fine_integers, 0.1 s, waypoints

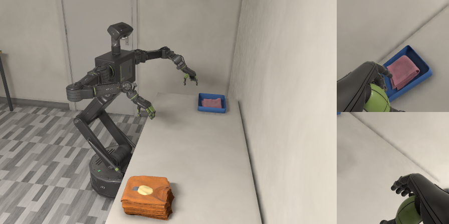R 418 -288 955, 10 2 -100, 98 19 10, 69, tips 15 5 124, 21 89 125, 4 89 125, -12 90 121, -28 91 109. L 491 322 964, 7 5 -100, -95 -29 -8, 54, tips 15 0 124, 15 -94 125, 6 -43 75, -10 -40 66, -21 -39 60. Base. Camera 1156 -1681 1827, -34 81 -47, 91 41 4
41807,-28810,95455,19552,23751,1151,6909,1472,502,12416,2107,8906,12510,377,8917,12536,-1247,8958,12131,-2784,9077,10865,49090,32232,96431,-24606,18142,-351,5422,1504,29,12424,1498,-9445,12544,598,-4341,7454,-1001,-4032,6570,-2138,-3894,5981,0,0,0

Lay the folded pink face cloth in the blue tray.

41807,-28828,95432,19489,23838,1171,7835,1474,-36,12416,2106,9334,12510,378,9342,12536,-1246,9387,12131,-2779,9543,10713,47690,29395,97230,-24107,18932,-458,6046,1504,529,12424,1498,-9945,12544,598,-4329,7461,-1010,-3968,6486,-2110,-3893,5995,9,11,0
